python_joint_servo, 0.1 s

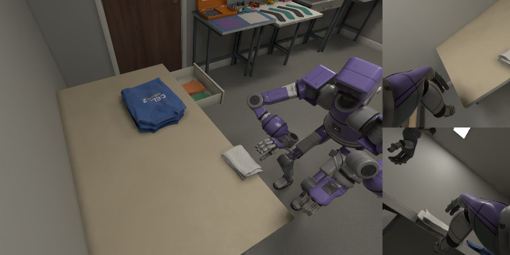R joints 102 35 -109 128 -52 -103 98, 533 -58 807, 93 -1 -38, 38 -1 93, 78, tips 15 0 124, 21 93 125, 4 93 125, -13 94 121. L joints 130 54 -66 99 69 -87 41, 614 246 933, 0 0 -100, -100 0 0, 41, tips 15 -19 124, 21 -74 125, 4 -75 125, -13 -75 122. Torso joints 222. Base. Camera 1172 338 1697, -34 -59 -73, -88 48 2
right.servo_j([1.773, 0.614, -1.895, 2.230, -0.904, -1.800, 1.718])
right.gripper.move(0.078)
right.move_thumb(0.015, 0.000, 0.124)
right.move_index(0.021, 0.093, 0.125)
right.move_middle(0.004, 0.093, 0.125)
right.move_ring(-0.013, 0.094, 0.121)
left.servo_j([2.265, 0.945, -1.155, 1.736, 1.204, -1.521, 0.719])
left.gripper.move(0.041)
left.move_thumb(0.015, -0.019, 0.124)
left.move_index(0.021, -0.074, 0.125)
left.move_middle(0.004, -0.075, 0.125)
left.move_ring(-0.013, -0.075, 0.122)
torso.move(0.222)
base.move(0.000, 0.000, 0.000)

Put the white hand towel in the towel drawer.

right.servo_j([1.769, 0.614, -1.889, 2.220, -0.906, -1.791, 1.719])
right.move_thumb(0.015, 0.001, 0.124)
right.move_index(0.021, 0.094, 0.125)
left.move_thumb(0.015, -0.018, 0.124)
